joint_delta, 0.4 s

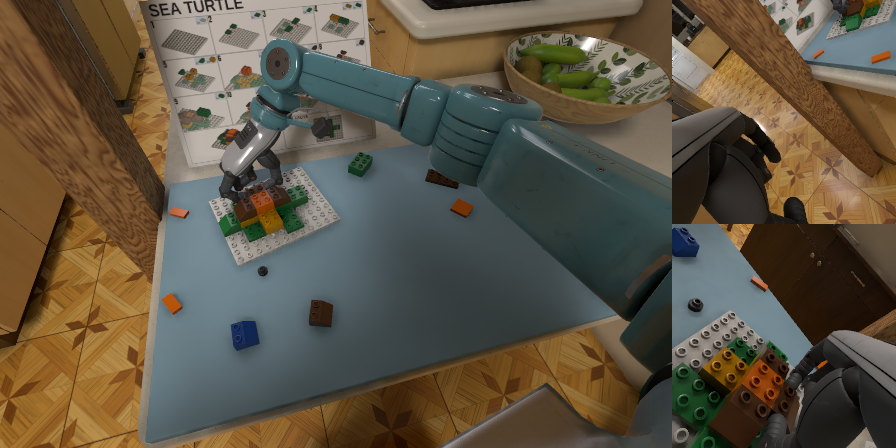R joints 90 16 -74 52 105 -74 -67, 618 -61 47, -1 -2 -100, -11 99 -2, 16, tips 17 25 106, 17 67 108, 7 45 62. L joints 98 101 -83 129 90 -53 3, 430 381 135, 0 0 -100, -91 42 0, 26, tips 16 -18 106, 16 -76 108, 6 -44 74. Torso joints 172. Base. Head -24 52. Camera 197 -30 472, 56 -25 -79, -41 -91 0

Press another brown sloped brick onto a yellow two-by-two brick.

R508502503508497491513503t500497500i500501500m500500500 L501500501501500499501501t500500500i500500500m500500500 B500500500
